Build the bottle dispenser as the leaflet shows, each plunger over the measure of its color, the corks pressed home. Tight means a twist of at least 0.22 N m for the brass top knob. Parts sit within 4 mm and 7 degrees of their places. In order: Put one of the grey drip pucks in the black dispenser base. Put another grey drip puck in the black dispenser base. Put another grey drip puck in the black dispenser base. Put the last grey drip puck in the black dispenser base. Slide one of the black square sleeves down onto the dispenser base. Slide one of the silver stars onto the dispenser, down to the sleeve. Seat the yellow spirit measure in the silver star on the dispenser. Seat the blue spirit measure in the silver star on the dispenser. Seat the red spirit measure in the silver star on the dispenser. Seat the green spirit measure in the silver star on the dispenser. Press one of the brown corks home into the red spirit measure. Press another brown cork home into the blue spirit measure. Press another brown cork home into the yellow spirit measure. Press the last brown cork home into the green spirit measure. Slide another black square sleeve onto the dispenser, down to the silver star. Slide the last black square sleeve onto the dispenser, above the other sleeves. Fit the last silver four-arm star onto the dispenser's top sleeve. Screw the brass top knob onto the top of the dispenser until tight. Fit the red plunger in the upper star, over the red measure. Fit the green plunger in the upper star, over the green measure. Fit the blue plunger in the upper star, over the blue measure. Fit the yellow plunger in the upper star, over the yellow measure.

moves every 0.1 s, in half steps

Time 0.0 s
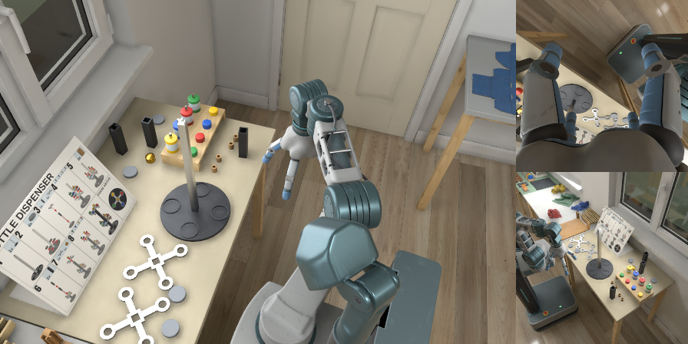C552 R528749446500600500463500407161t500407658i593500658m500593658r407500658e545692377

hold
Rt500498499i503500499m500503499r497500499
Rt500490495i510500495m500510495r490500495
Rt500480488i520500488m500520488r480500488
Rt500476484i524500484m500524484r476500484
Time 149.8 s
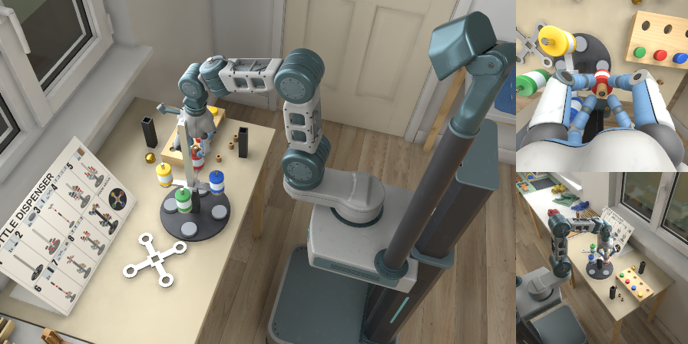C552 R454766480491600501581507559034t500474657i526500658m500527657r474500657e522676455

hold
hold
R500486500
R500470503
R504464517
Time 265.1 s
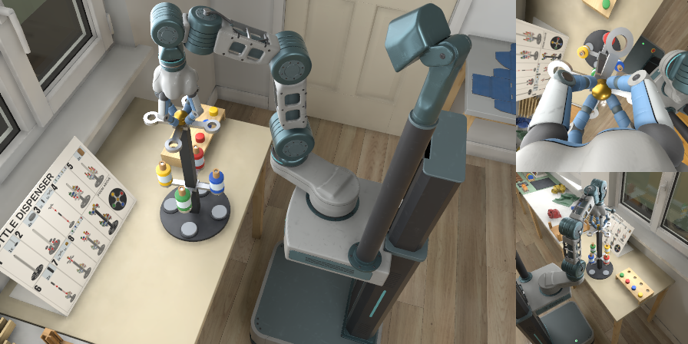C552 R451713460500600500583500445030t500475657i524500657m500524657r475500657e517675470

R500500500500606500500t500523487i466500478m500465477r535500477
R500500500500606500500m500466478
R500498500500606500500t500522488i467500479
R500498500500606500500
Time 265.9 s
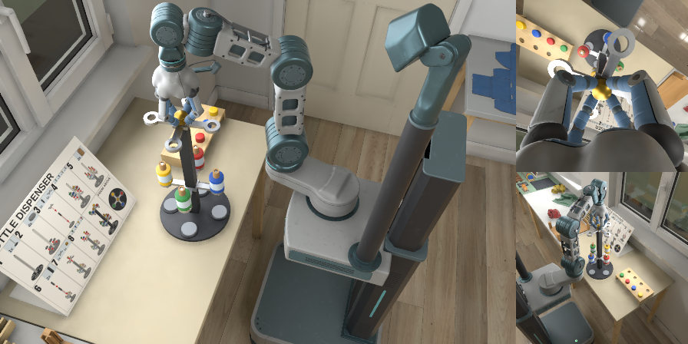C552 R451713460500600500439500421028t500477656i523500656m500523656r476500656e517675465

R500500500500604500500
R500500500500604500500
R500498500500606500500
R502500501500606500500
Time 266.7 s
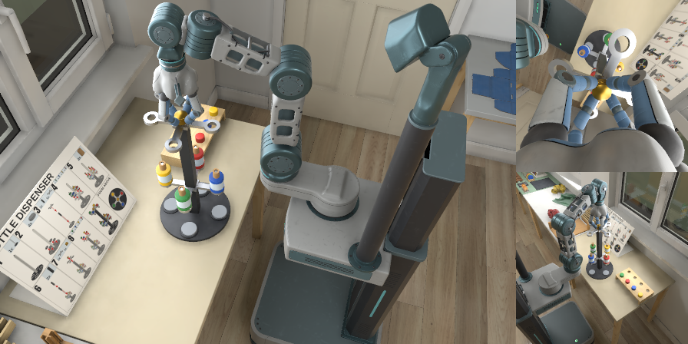C552 R451713460500600500420500560028t500477656i523500656m500523656r477500656e517675456

R500500500500604500500
R500500500500606500500
R501500498500606500500
R501500498500604500500
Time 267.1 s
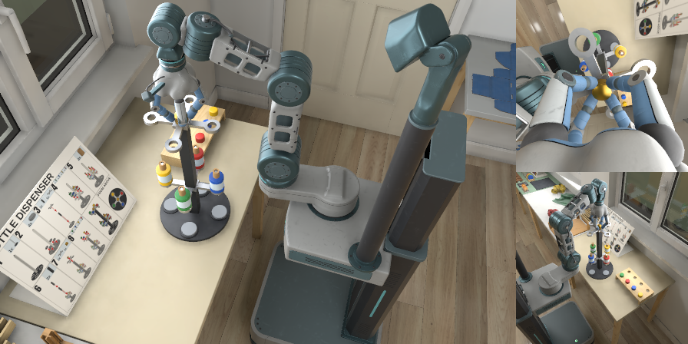C552 R451713460500600500485500599028t500477656i523500656m500523656r477500656e517675451

R500500500500604500500
R501500498500606500500i467501479r535501478
R501500498500606500500
R500500500500604500500i467501479r535501478e498500483
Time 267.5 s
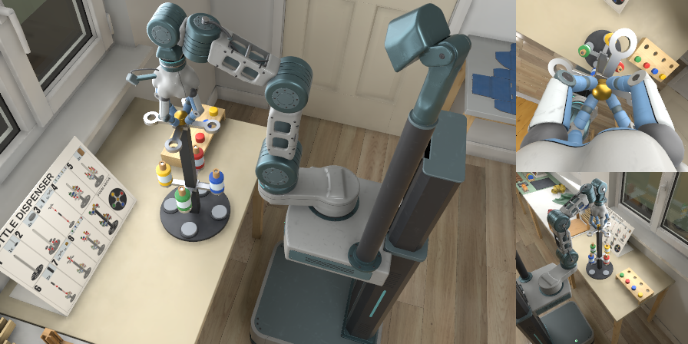C552 R451713460500600500550500586028t500477656i523500656m500523656r477500656e516675446

R500500500500604500500i467501479r535501478
R500500500500604500500i467501479r535501478
R501500498500606500500i467501479r535501477
R500500500501582498500i467501479r535501477
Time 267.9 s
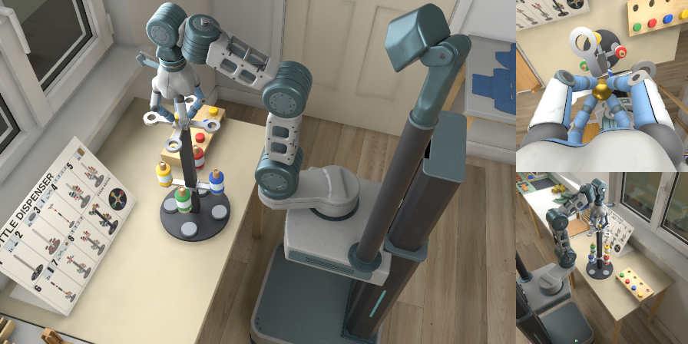C552 R451713460500600500599500517028t500477656i523500656m500523656r477500656e515675442

R500500500501540498500i467501479r535501477
Ri467502479r535502477
Ri467502479r535502477
Ri467502479r535502477
Rt500517492i474501486m500473485r527501485
Rt500506498i491501496m500490496r510501496
Rt500499500i501500500m500501500r499500500
Rt500497500i503500500m500503500r497500500
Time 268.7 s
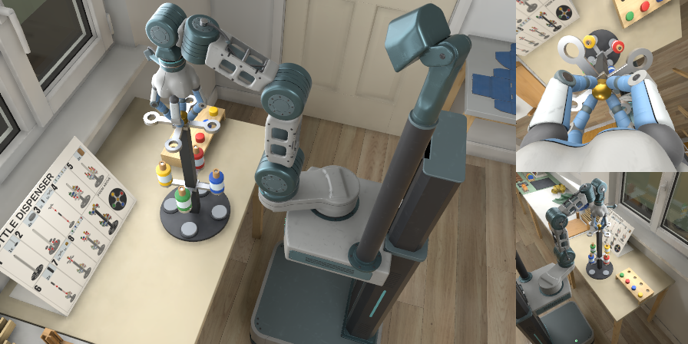C552 R451713460500600500600500500029t500476656i524500656m500524657r476500657e515675441

R500500500t500496500i504500500m500504500r496500500
hold
Rt500498500
Rt500498500i503500500m500503500r497500500
Rt500497501i503500501m500504501
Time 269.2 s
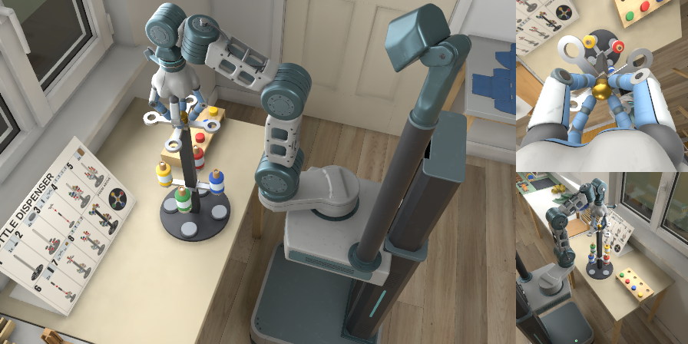C552 R451713460500600500600500500038t500471656i528500656m500528657r471500657e515675441

Ri503500501r497500501
R500498500500494500500
R500498500500458500500t500499500i502500500
R500498500500418500500m500501500r499500500
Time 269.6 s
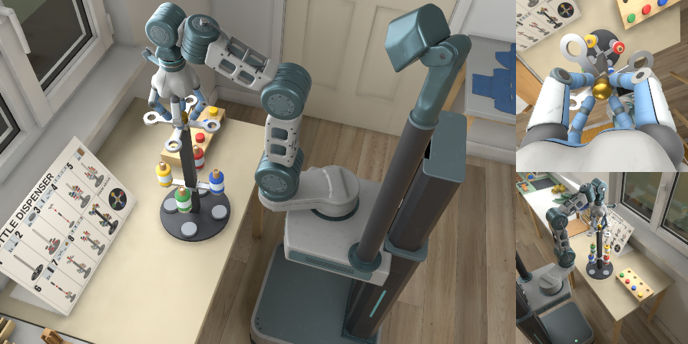C552 R451713460500600500600500505043t500469657i531500657m500531658r469500658e515675441

R500500500499398502500i501500500
R500500500499396502500
R500500500500396500500
R502500501500394500500
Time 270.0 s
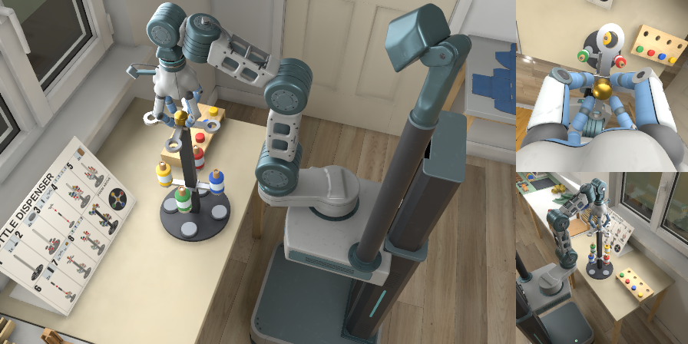C552 R451713460500600500564500577045t500468657i532500657m500532658r468500657e516675445

R502500501500394500500
R500500500500396500500e504500532
R500500500498396499500
R500500503498396499500
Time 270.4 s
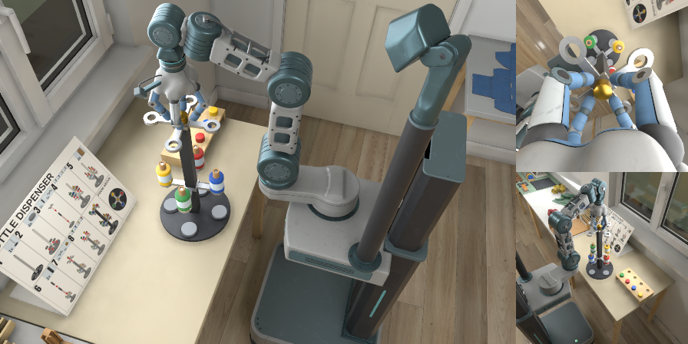C552 R451713460500600500491500600045t500468657i532500657m500532658r468500657e517675451

R500500500498396499500
R498500499500394500500
R499500502500394500500
R502498501498396499500
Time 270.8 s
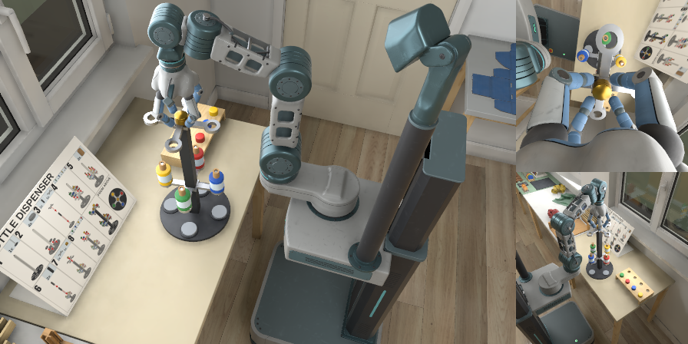C552 R451713460500600501424500565045t500468657i532500657m500532658r468500657e517675456

R500498500498396499500
R500500500499396502500
R500502500500396500500
R500500500500396500500
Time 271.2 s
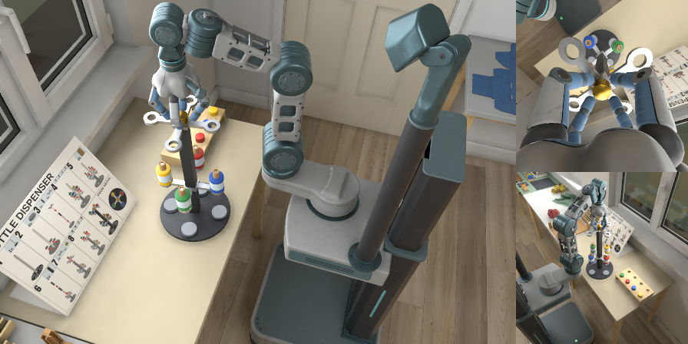C552 R451713460500600500400500493045t500468657i532500657m500532658r468500657e518675461

R500500500498394499500
R500500500500394500500
R500500500500396500500
R500500500500396500500
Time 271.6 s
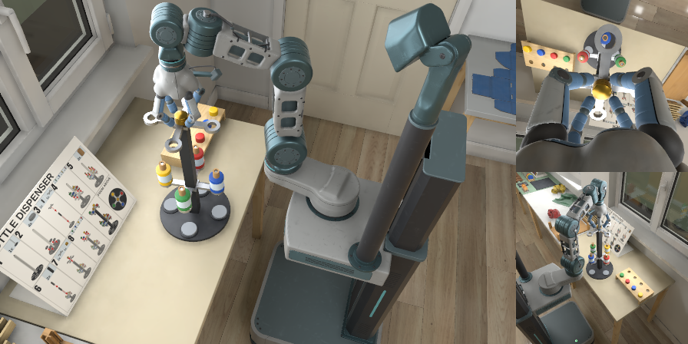C552 R451713460500600500427500432045t500468657i532500657m500532658r468500657e517675465

R500500500500394500500
R500500500500394500500
R500500500500396500500
R500500500500396500500
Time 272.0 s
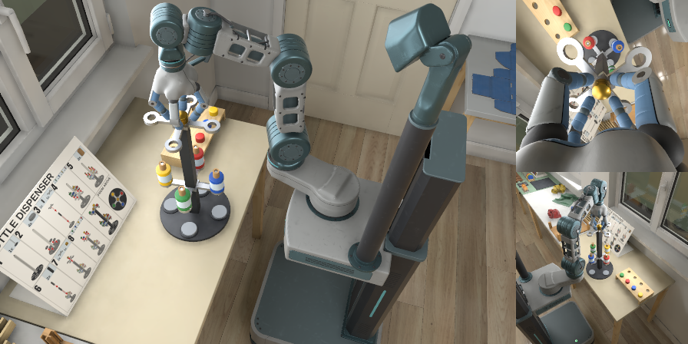C552 R451713460500600500505500400045t500468657i532500657m500532658r468500657e517675468

R502498501500396500500
R502500501500396500500t500505500i495500500m500494500r506500500
R500500500500394500500t500502500i497500500m500496499r504500499
R500500500500402500500t500510496i485500494m500484494r516500494
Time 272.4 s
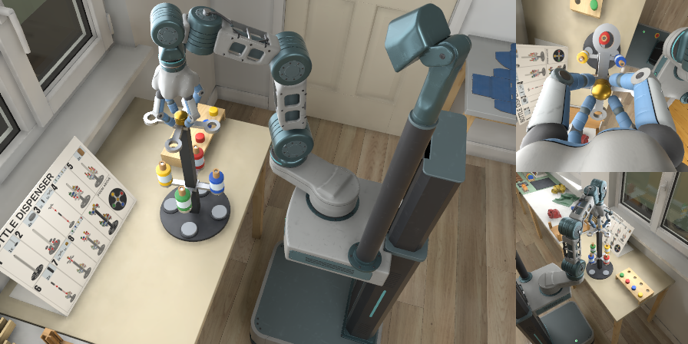C552 R451713460500600501574500433039t500471657i529500657m500529657r471500657e517675470

R500500500500438500500t500504500i496500500m500495500r505500500
R500500500500484500500i497500501
R500500500500540500500t500502499i494500498m500495498r506500498
R500502500500584500500t500512493i479500489m500479489r521500489
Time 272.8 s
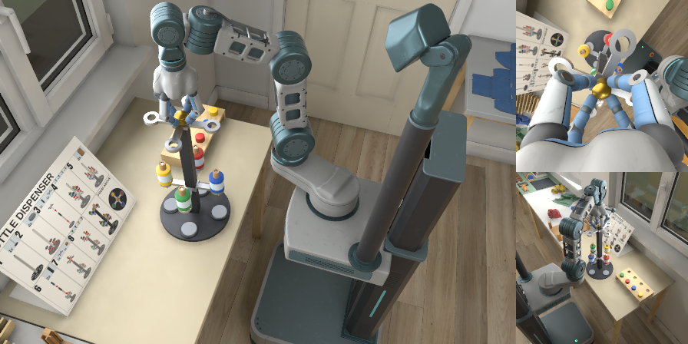C552 R451713460500600501583501445032t500474657i525500657m500525657r475500657e516675470

R500502500500604500500t500521487i467500479m500467478r533500478
R499500502500606500500m500468479r533500478
R500500500500604500500t500519490r532500479
R500498500500606500500
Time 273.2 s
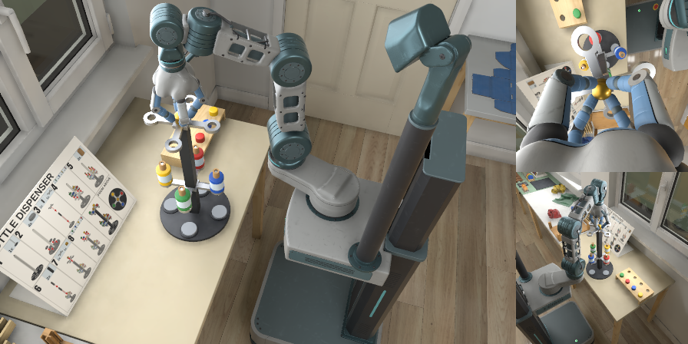C552 R451713460500600500522500402027t500476655i523500656m500522655r477500656e517675468

R502498501500606500500m500469480
R502498501500606500500
R502498501500604500500
R502498501500604500500e500500490
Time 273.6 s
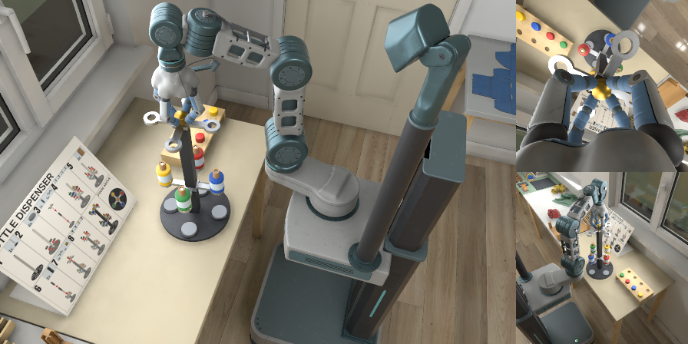C552 R450713460500600500447500415027t500476655i523500656m500522655r477500656e517675465

R502498501500606500500
R502500501500606500500
R503500500501606498500
R503498500501604498500
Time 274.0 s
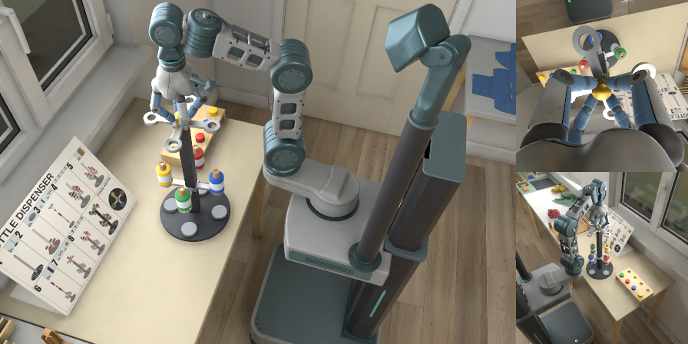C552 R450713460500600500403500477027t500476655i523500656m500522655r477500656e517675462

R503498500500604500500
R503500500500606500500
R503500500500606500500
R501498498500604500500
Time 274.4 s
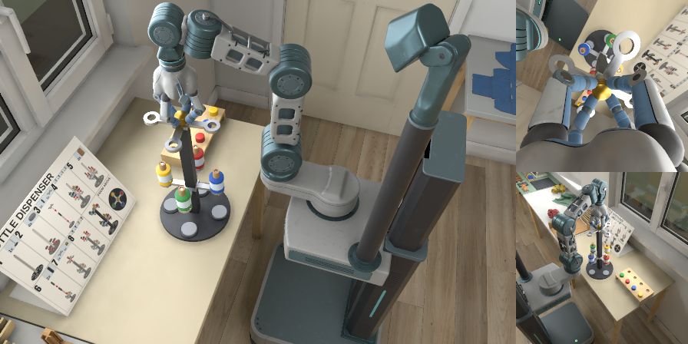C552 R450713460500600500415500552027t500476655i523500656m500522655r477500656e518675457

R501498498500604500500
R501500498500606500500
R501500498500606500500
R501500498500604500500
